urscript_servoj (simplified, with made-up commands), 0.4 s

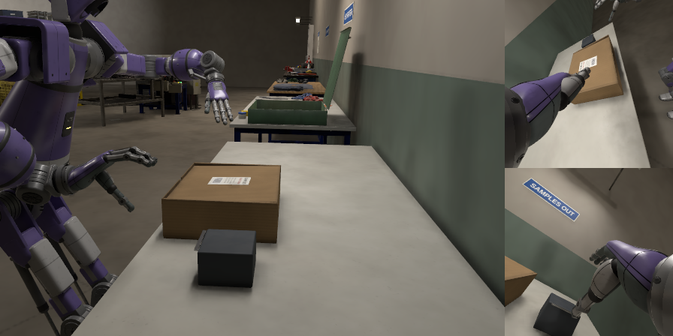R joints 18 89 -66 129 -84 -81 141, 367 -326 982, 89 1 -45, 45 0 89, 96, tips 15 -12 123, 21 106 124, 4 106 125, -13 106 122. L joints 63 81 -39 108 109 -70 -46, 414 313 1023, -2 3 -100, -40 92 4, 27, tips 55 -104 74, 26 -141 100, 4 -150 106, -17 -146 96. Torso joints 467. Base. Camera 685 -1186 1251, -9 96 -25, 100 9 1
right: servoj([0.3103, 1.5581, -1.1502, 2.2450, -1.4706, -1.4212, 2.4560])
right: rq_move(0)
right: set_thumb([0.015, -0.012, 0.123])
right: set_index([0.021, 0.106, 0.124])
right: set_middle([0.004, 0.106, 0.125])
right: set_ring([-0.013, 0.106, 0.122])
left: servoj([1.1018, 1.4073, -0.6763, 1.8827, 1.9014, -1.2222, -0.8064])
left: rq_move(184)
left: set_thumb([0.055, -0.104, 0.074])
left: set_index([0.026, -0.141, 0.100])
left: set_middle([0.004, -0.150, 0.106])
left: set_ring([-0.017, -0.146, 0.096])
set_torso([0.467])
set_base([0.000, 0.000, 0.0000])

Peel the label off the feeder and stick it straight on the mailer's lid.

right: servoj([0.3108, 1.5622, -1.1488, 2.2371, -1.4696, -1.4237, 2.4652])
right: set_thumb([0.015, -0.013, 0.124])
right: set_middle([0.004, 0.106, 0.126])
left: servoj([1.1006, 1.4141, -0.6738, 1.8779, 1.9051, -1.2245, -0.8117])
left: rq_move(186)
left: set_index([0.027, -0.143, 0.097])
left: set_middle([0.004, -0.153, 0.102])
left: set_ring([-0.017, -0.147, 0.096])
